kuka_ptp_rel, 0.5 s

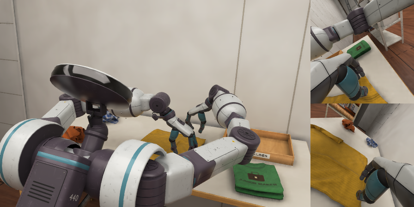R joints 124 29 -72 59 106 -77 -55, 955 -125 882, 8 -1 -100, 14 99 0, 35, tips 22 30 153, 30 85 155, 6 85 155. L joints 130 27 -83 111 92 -60 6, 627 -153 892, -2 0 -100, -19 98 0, 34, tips 21 -31 153, 30 -85 155, 6 -85 154. Torso joints 234. Base. Camera -501 -500 1487, 88 38 -30, 40 -91 3

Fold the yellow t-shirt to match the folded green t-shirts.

R: PTP_REL {A1 0.14, A2 -0.05, A3 0.50, A4 -3.48, A5 -0.10, A6 -0.94, A7 -3.12}
R: GRIP(22.4)
R: SET_thumb({thumb_x 0.1, thumb_y 6.7, thumb_z -0.6})
R: SET_index({index_x 0.0, index_y -3.8, index_z -0.8})
R: SET_middle({middle_x 0.0, middle_y -3.7, middle_z -0.8})
L: PTP_REL {A1 -0.01, A2 -4.27, A3 -0.46, A4 -5.34, A5 -0.70, A6 0.02, A7 -1.55}
L: GRIP(34.0)
